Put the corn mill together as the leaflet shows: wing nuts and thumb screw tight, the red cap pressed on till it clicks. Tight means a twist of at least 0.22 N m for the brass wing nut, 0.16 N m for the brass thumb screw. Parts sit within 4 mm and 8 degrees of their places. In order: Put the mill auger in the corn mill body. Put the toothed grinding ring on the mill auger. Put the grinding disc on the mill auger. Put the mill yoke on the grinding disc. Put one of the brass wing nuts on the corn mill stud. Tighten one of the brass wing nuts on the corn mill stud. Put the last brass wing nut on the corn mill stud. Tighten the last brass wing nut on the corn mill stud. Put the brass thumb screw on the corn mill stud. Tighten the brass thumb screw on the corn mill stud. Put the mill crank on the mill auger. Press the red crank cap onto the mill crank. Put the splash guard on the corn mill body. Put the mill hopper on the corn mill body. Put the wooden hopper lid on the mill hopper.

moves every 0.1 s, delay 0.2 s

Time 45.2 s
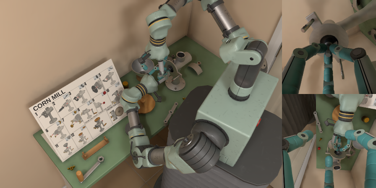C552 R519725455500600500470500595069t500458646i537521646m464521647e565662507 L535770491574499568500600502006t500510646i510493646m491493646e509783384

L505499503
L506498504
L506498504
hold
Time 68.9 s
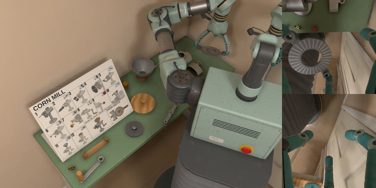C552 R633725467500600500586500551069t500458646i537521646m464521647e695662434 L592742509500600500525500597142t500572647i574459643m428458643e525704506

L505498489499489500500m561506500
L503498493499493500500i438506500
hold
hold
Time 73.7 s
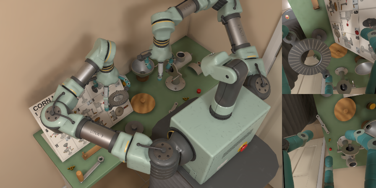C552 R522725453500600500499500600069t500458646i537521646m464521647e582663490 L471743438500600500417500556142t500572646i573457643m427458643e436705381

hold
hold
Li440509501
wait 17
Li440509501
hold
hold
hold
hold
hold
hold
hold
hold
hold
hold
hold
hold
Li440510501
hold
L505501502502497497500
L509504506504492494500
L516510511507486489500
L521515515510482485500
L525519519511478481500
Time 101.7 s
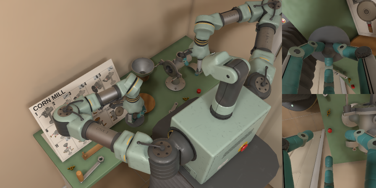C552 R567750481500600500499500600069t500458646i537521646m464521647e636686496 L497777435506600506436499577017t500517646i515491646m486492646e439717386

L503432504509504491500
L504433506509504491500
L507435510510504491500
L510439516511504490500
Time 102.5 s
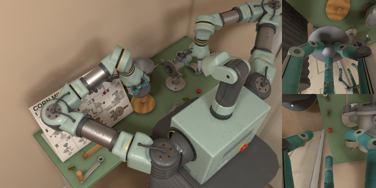C552 R567750481500600500499500600069t500458646i537521646m464521647e636686496 L503735445532590529444493583017t500517646i515491646m486492646e437703382

L522490537523507483500
L524496540524507484500
L524503540524506484500
L524509538525505484500
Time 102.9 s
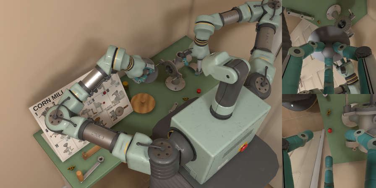C552 R567750481500600500499500600069t500458646i537521646m464521647e636686496 L511730459552571547450482584017t500517646i515491646m486492646e438717384

L521516535525505484500
L520523532525504485500
L518535530524503486500
L518548527522502487500
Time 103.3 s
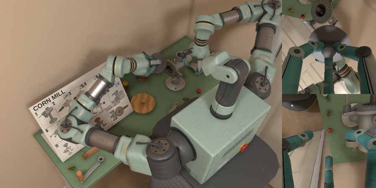C552 R567750481500600500499500600069t500458646i537521646m464521647e636686496 L520734473567544560450467580017t500517646i515491646m486491646e445739386

L514558521521502488500
L511562515519501489500
L507560509517500490500
L505553506514499492500
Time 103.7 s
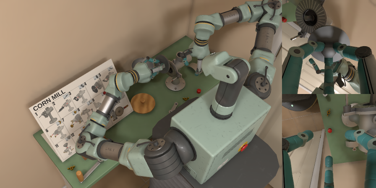C552 R567750481500600500499500600069t500458646i537521646m464521647e636686496 L525753482574517565447455572017t500516646i515491646m486491646e458764381

L504539504511499494500
L503525503508500496500
L502511501
hold
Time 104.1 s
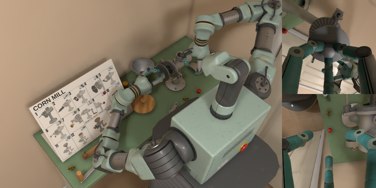C552 R567750481500600500499500600069t500458646i537521646m464521647e636686496 L527768484574501567442450565017t500516646i515491646m486491646e472778376

hold
hold
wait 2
L500497498m531521474
hold
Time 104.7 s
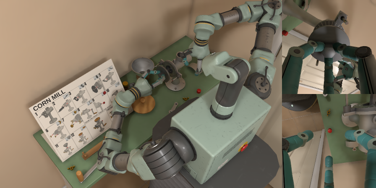C552 R567750481500600500499500600069t500458646i537521646m464521647e636686496 L527770485575500566443450565017t500516646i515491646m486491646e473779376

hold
L501498499
L503498500
L505498502
L505497503500499500500
L505497503
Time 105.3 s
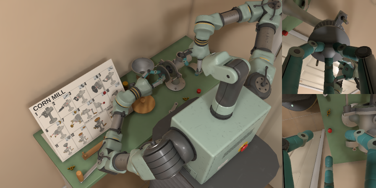C552 R567750481500600500499500600069t500458646i537521646m464521647e636686496 L528770485575500566443450565017t500517646i515491646m486492646e473779377

L505497503
L506498503
L505498503
L505498503500500499500
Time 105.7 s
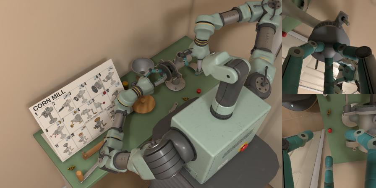C552 R567750481500600500499500600069t500458646i537521646m464521647e636686496 L530770487574500567442450564017t500517646i515491646m486492646e474779378

L505498503
L506498503
L505498503
L505497503
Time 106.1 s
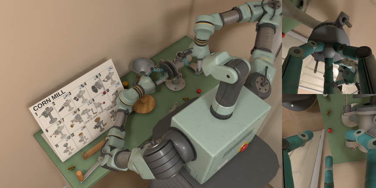C552 R567750481500600500499500600069t500458646i537521646m464521647e636686496 L532770488574500567442451565017t500517646i515491646m486492646e476779380

L505497503
L506497503
L506497503
L505497503
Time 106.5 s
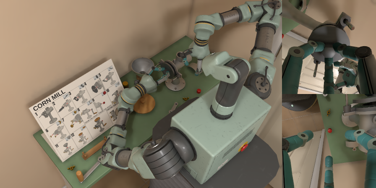C552 R567750481500600500499500600069t500458646i537521646m464521647e636686496 L533770490574500567442451565017t500516646i515491646m486492646e477779382

L505497503
L504497502
hold
hold
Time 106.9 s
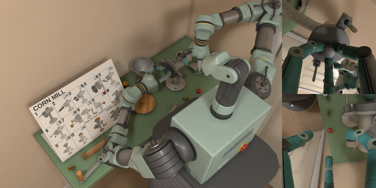C552 R567750481500600500499500600069t500458646i537521646m464521647e635686496 L535770491574500567442451565017t500516645i515491646m486492646e478779383

hold
L501498499
hold
hold
hold
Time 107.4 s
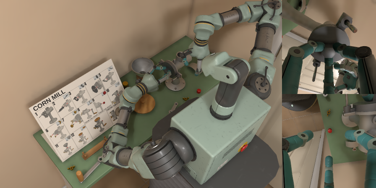C552 R567750481500600500499500600069t500458646i537521646m464521647e636686496 L535770491574500567442451564017t500516646i515491646m486492646e478779383

L501498499500500500500t501477487i471518478m527518479
Lt500490496i486508493m513509493
Lt500501500i500500501m500500501
Lt500502500i501499500m499499500
Lt500503499i502499499m498499499
Lt500503499i502499499m497499499
Lt500506500i505497499m493497500
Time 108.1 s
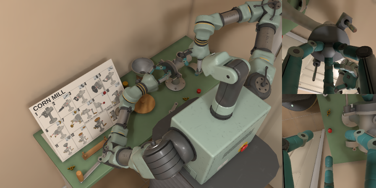C552 R567750481500600500499500600069t500458646i537521646m464521647e636686496 L535770491574500567442451565022t500519646i518490647m485490646e478779383

Lt500505501i505497500
Lt500504501i505497501m495497501
Li502499501m496498501
Li500500501m498499501
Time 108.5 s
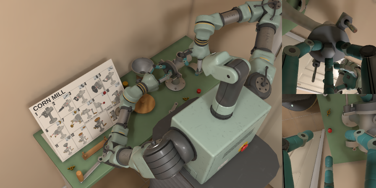C552 R567750481500600500499500600069t500458646i537521646m464521647e636686496 L535769492574500567442451565034t500525646i522487646m479488646e478779383

L496499495
L490499489
L484498484
L481498481
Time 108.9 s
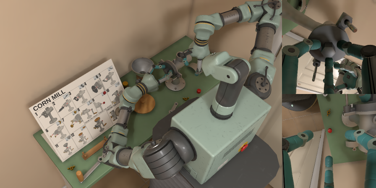C552 R567750481500600500499500600069t500458646i537521646m464521647e636686496 L534770490574500567442451565037t500526646i523487647m477486647e477779382

L482498482
L485499485
L491498490
hold
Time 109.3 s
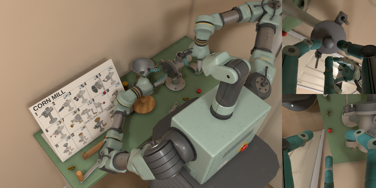C552 R567750481500600500499500600069t500458646i537521646m464521647e635686496 L527770485574500567442451565037t500526646i523487647m477486647e473779376

hold
L500499498
hold
hold
hold
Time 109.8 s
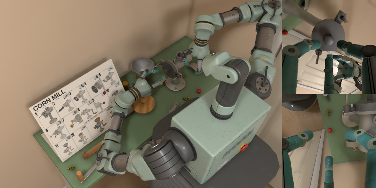C552 R567750481500600500499500600069t500458646i537521646m464521647e636686496 L526770484574500567442451565037t500526646i523487647m477486647e472779375

hold
L499499499
hold
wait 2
R499498499500507500500 L507493488497500504500t500503501i502499500m498499500
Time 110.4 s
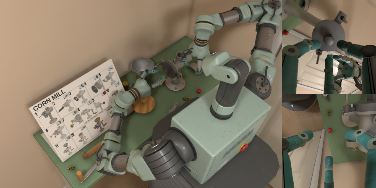C552 R567750481500600500499500600069t500458646i537521646m464521647e636686496 L526770484574500567442451565037t500526646i523487647m477486647e472779375

R499498499500514500500 L515488476494500509500
R499498499500517499500 L522483464491500514500t500502500e465476491
R500499498500515499500 L526481459490501515500
R500499498500511500500 L528483456488501518500
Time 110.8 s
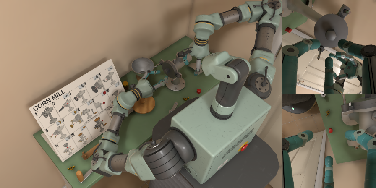C552 R567750482500600500512500599069t500458646i537521646m464521647e635686497 L530767477574511567446449567041t500529647i525486647m475486647e464775373

L528489455484502522500
L522497461481501526500
L514503473479502529500
L507509484478502530500
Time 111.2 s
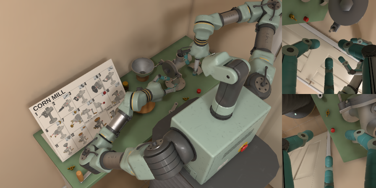C552 R567750481500600500521501598069t500458646i537521646m464521647e635686497 L540764462568540561460450577042t500529647i525486647m475485647e457765377

L504513490477503531500
L502517492477504530500
L501519493477504530500
L501521493476505530500
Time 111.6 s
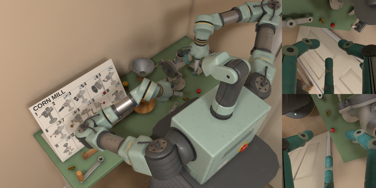C552 R567750482500600499521501598069t500458646i537521646m464521647e635686497 L541770457548576544479462590042t500529647i525486647m475485647e456745398

L501522494476505530500
L501523495476505528500
L501524496478504526500
L501524496483503520500
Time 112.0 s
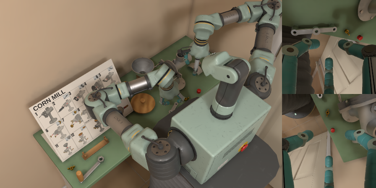C552 R567750481500600500521500598069t500458646i537521646m464521647e635686497 L541779455518597516495485599042t500529647i525486647m475485647e467727417

L500526496490502511500
L499521497
L499513497
L500503498501500500500
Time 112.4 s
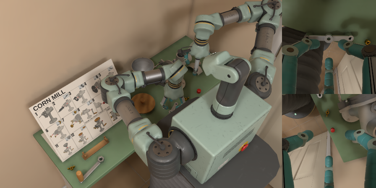C552 R567750482500600500521501598069t500458646i537521646m464521647e635686497 L540788453500600500499500600042t500529647i525486647m475485647e477724424

hold
L501499499
hold
L500499499
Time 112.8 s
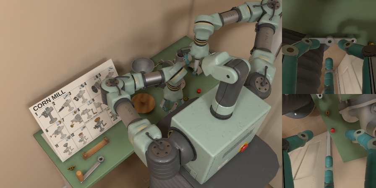C552 R567750481500600500521501598069t500458646i537521646m464521647e635686497 L540789453500600500499500600042t500529647i525486647m475485647e477725424

hold
R499498498
R499498498
hold
hold
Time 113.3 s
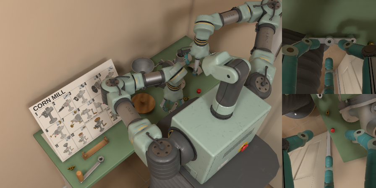C552 R567750481500600500521501598069t500458646i537521646m464521647e635686497 L540789453500600500499500600042t500529647i525486647m475485647e477725424

L500508499
L500517500500501500500
L500524499
L500523499
L500521499
